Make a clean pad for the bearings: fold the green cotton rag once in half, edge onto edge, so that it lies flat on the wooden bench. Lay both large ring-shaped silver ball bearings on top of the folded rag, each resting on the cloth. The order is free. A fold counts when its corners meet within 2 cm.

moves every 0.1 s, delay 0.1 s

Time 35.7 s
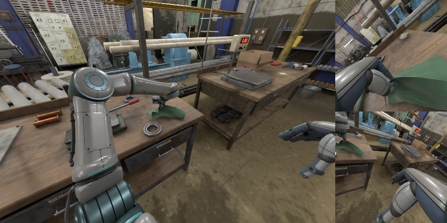C536 R586566291479598507532500595093t515490622i521603619m504605623r487605619l472601598e608546183 L489605405491599513557516419000t515461623i517446620m507467573r492471566l483470558e452533316

hold
hold
hold
hold
hold
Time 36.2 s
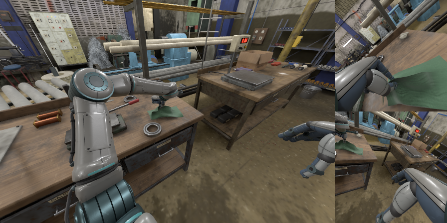C536 R586566291479598507532500595093t515490622i521603619m504605623r487605619l472601598e607546183 L489605406491599513557515419000t515461623i517446620m507467573r492471566l483470558e451534317

hold
hold
hold
L496502504499503500500
L492505508499508500500
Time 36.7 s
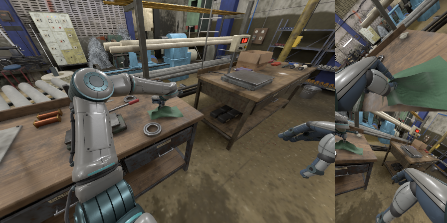C536 R586566291479598507532500595093t515490622i521603619m504605623r487605619l472601598e607546183 L489605406491599513556515419000t515461623i517446620m507467573r492471566l483470558e451534317

L487508513499512499500
L484510517498515499500
L482511518498517499500
L483511518498517499500
L487509514499513499500
